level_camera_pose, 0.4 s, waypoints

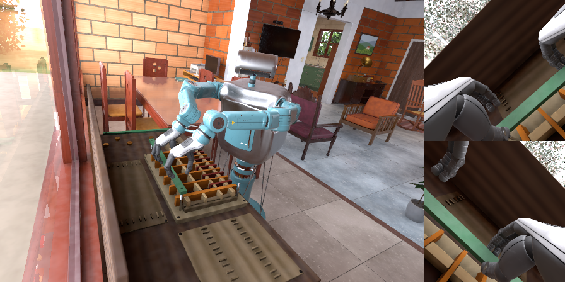R -137 486 862, 0 100 0, -88 0 -47, 19, tips 16 29 124, 24 62 125, 7 62 125. L -57 445 710, 0 100 0, 89 0 46, 40, tips 15 -19 124, 23 -74 125, 6 -74 125. Base. Camera 586, 5 40 92, 99 -13 0
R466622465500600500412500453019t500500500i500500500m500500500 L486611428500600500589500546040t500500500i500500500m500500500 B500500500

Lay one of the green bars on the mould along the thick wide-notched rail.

R466623465500600500411500454004t501517495i499492498m499492497 L485619428500600500589500546037t501497500i500502500m500503500
